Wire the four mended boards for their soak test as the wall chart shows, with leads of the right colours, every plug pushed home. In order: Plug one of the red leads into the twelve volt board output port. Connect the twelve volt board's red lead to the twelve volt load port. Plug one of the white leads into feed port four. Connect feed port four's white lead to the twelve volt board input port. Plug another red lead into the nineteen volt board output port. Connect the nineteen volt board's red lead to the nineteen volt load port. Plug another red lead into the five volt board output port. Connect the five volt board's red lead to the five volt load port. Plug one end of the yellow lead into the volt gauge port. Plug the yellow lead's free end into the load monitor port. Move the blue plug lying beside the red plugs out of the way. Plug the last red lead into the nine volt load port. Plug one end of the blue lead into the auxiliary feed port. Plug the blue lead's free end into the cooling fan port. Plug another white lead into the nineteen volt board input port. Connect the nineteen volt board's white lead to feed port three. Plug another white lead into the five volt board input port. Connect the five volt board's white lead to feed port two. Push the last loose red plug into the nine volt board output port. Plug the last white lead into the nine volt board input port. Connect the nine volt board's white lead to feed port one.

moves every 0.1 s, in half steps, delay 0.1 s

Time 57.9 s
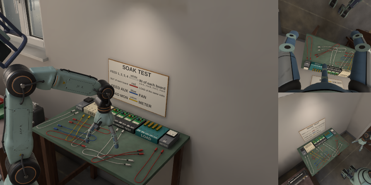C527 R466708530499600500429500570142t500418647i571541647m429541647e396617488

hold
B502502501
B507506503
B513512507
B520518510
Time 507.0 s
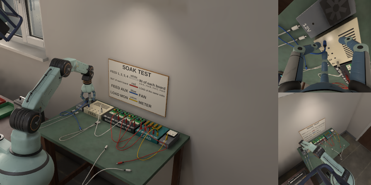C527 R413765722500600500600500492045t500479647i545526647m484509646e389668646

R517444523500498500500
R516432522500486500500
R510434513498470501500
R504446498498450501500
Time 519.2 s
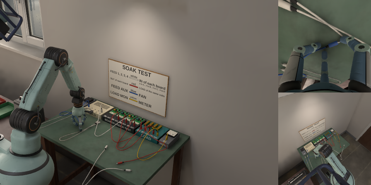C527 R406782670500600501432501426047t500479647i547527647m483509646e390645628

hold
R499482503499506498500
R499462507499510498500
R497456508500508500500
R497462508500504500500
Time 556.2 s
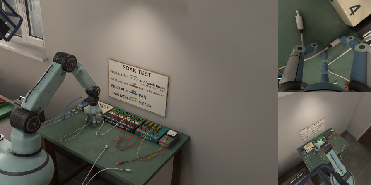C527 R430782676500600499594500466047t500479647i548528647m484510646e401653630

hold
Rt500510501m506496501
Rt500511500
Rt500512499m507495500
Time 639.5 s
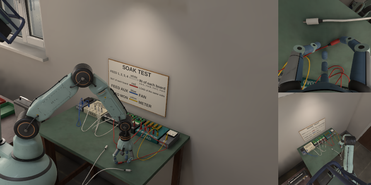C527 R488781581501600501422501562047t500479647i547527647m484509647e435649578

R497506499
hold
hold
hold
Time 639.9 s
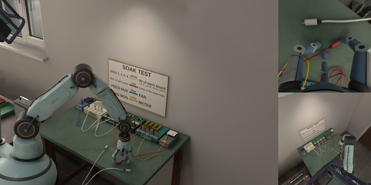C527 R488782580501600500422501562047t500479647i547527647m484509647e436650578

Rt500510500i499499499m507496500
Rt500510501i498499499
Rt500511499m508495499
Rt500508498i499500500m507496498
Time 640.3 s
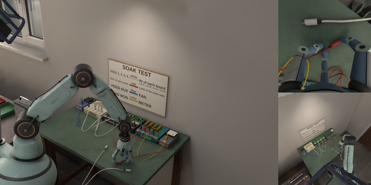C527 R488782580501600500422501562037t500487647i547527646m489506647e436650578

Rt500505499i499501502
Ri500501502
Ri500501502
Ri501500501
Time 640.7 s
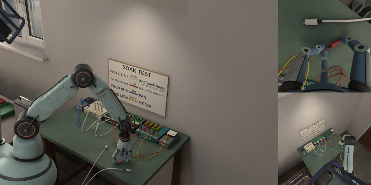C527 R488782580501600501422501562032t500492647i547527647m492505646e435650578

hold
Ri500500499
Ri500500498
hold
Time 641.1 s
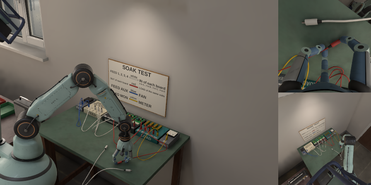C527 R488782580501600500422501562032t500492647i548527647m492505646e435650578

Ri499499498
Ri498499498
R501500502498500505500i498499500
R503498503494500516500i498500501
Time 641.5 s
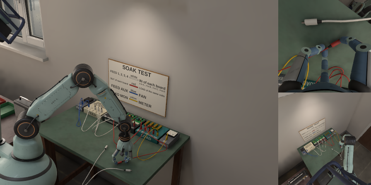C527 R488782580501600500422500562031t500492647i547527645m492505646e436650578

R505498502490500526500i500500502
R505498502487500532500
R505496502487498532500
R505496502486498532500
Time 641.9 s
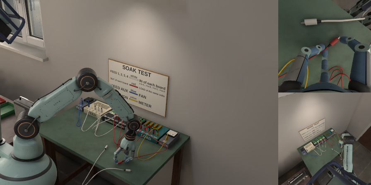C527 R488781581481598493423490562031t500492647i546527647m493505646e440656579

R505498502486500532500
R505500502487500532500
R504500500487500532500
R503500501487500532500
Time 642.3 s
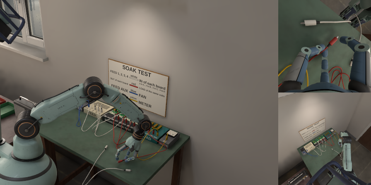C527 R489780581458589483426478564031t500492646i546527647m493505646e447668581

R503502503487500532500
R503504503487500532500
R505504502486500534500
R504504500487500532500
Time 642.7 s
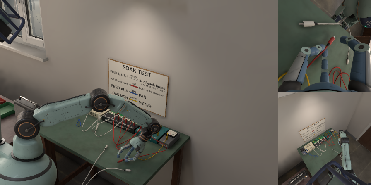C527 R489780581438575475433467567031t500492647i546527647m493505646e454686583

R500506500490500528500
R498504501495500518500
hold
hold
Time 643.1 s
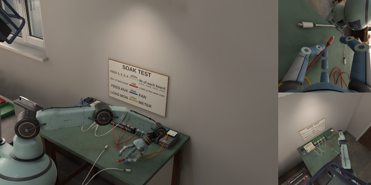C527 R489780581427562471439461569031t500492647i546527647m493505646e457706582

hold
hold
hold
R497500499
R495500498
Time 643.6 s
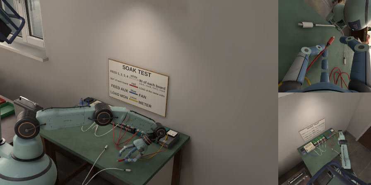C527 R489780581427562471439460569031t500492647i546527647m493505646e457707582

hold
hold
hold
Ri487493500
Ri494497503
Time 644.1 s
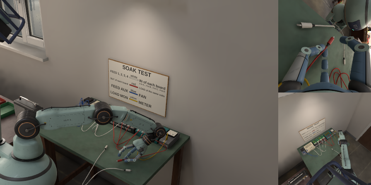C527 R489780581427562471439460569031t500492647i546527647m493505646e457705583

Ri494497503
Ri494496503
Ri492495502
Ri491494501
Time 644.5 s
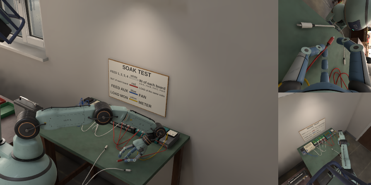C527 R489780581427562471439460569024t500492647i538522650m493505646e457705583

Ri489494500
Ri489494499
Ri489494498
Ri489494498
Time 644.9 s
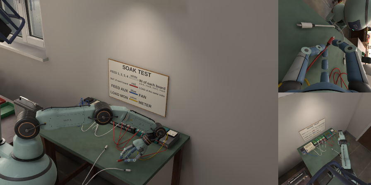C527 R489780581427562471439460569015t500492647i526515651m493505646e457705583

Ri489494498
Ri490494497
Ri489494497
hold
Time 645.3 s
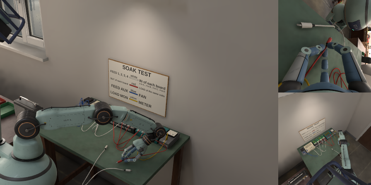C527 R489780581427562471439460569005t500492646i513508648m493505646e457705583

Ri494497498
Ri491495495
Ri488493493
Ri487492492
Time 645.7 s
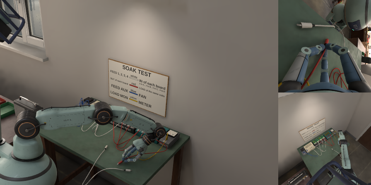C527 R489780581427562471439460569002t500492647i509505647m493504646e457705583

R499498498i486492491
R500496500
R500496500i486493491
R500492500497500499500
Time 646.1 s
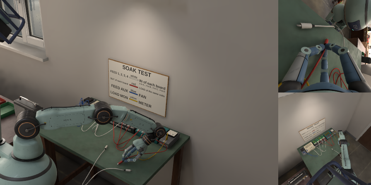C527 R488780581427562471439460569002t500492647i509504647m493504646e457705582

R498472501491508495500i485494491
R496446506484516487500
R492418508473526479500i492497496
R491400508467536469500i495498497
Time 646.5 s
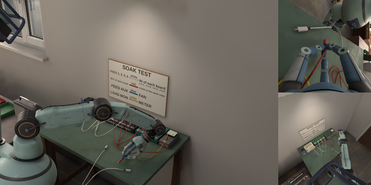C527 R488774581428563471442468575001t500492647i509504647m493504646e456697583

R490392511465540465500i496498498
R486394517467540464500
R480402530469538463500i496498498
R472408547471536462500
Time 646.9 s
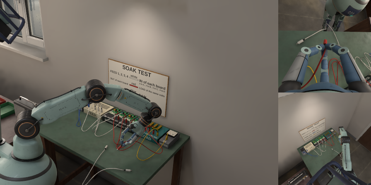C527 R486751584438573473463503593002t500492647i509505647m493504646e447670584

R465420565475534463500
R460438578478532464500
R457454588481532467500
R455464593484530468500
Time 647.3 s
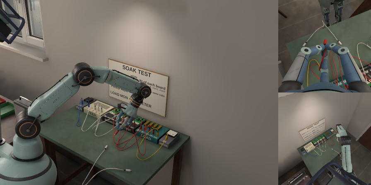C527 R479735597453584471492528596002t500492647i509505647m493504646e432650589

R454468591488530468500
R453470594492532466500
R453472594497534468500
R453474594500536470500
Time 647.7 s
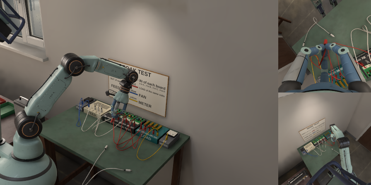C527 R469728618469591471522536591002t500492647i509505647m493504646e418641595

R459480596503536471500
R464490598505538472500
R471504600507540475500
R476516602508542479500
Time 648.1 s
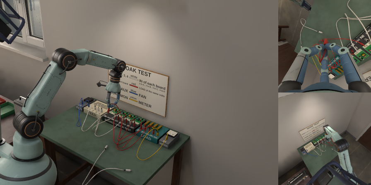C527 R461724639484596478553527580002t500492647i509505647m493504646e408637599

R486528600509544481500
R491538600510548483500
R495544594512550486500
R497548595512552486500
